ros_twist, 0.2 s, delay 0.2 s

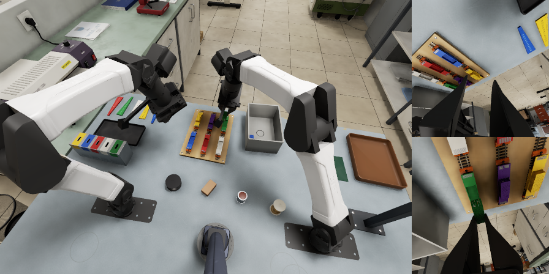R 446 22 79, 37 6 -93, 4 100 8, 14. L 330 226 150, 41 -14 -90, 75 61 25, 40. Camera -87 12 636, 59 10 -80, 16 -99 0

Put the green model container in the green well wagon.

right_twist: {linear: {x: -0.001, y: -0.004, z: -0.020}, angular: {x: -0.05, y: 0.05, z: -0.02}}
right_gripper: {position: 0.011}
left_twist: {linear: {x: 0.000, y: 0.000, z: 0.000}, angular: {x: 0.00, y: 0.00, z: 0.00}}
left_gripper: {position: 0.040}
